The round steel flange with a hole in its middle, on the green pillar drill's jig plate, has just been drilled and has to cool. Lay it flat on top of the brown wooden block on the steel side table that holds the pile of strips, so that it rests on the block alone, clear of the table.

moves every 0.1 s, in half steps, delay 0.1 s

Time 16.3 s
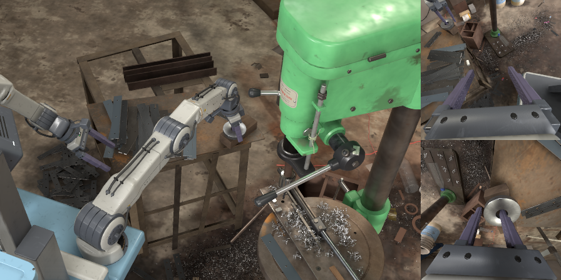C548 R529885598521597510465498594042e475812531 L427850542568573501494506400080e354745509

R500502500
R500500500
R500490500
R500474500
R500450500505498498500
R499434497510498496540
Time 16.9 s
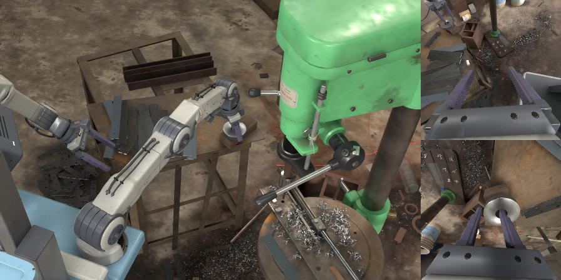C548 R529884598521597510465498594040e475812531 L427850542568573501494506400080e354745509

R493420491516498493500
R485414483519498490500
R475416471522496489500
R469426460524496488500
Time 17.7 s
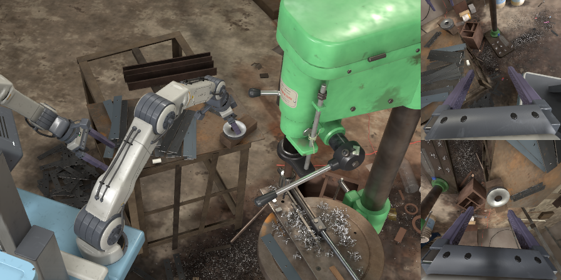C548 R523861590530590530460483590080e466773516 L427850542568573501494506400080e354745509

hold
hold
hold
hold
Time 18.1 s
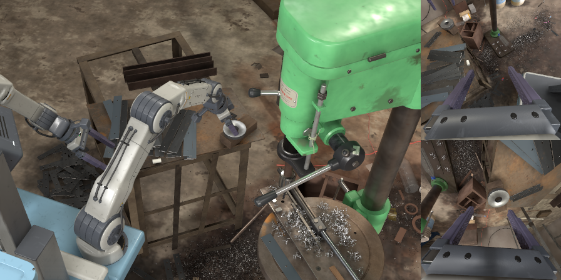C548 R522860588530590532460482590080e465771514 L427850542568573501494506400080e354745509

hold
hold
hold
hold
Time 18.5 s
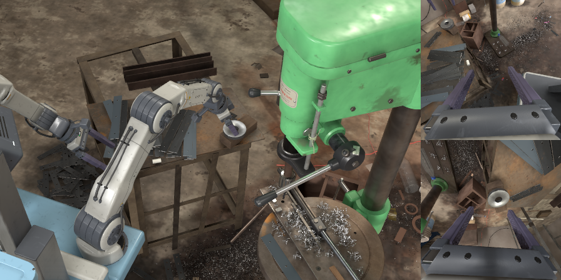C548 R522860588530590532460482590080e465771514 L427850542568573501494506400080e354745509

hold
hold
hold
hold
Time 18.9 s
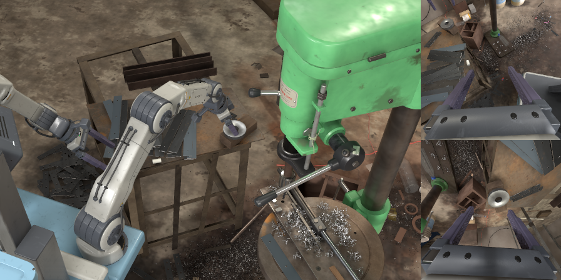C548 R522860588530590532460482590080e465771514 L427850542568573501494506400080e354745509

done
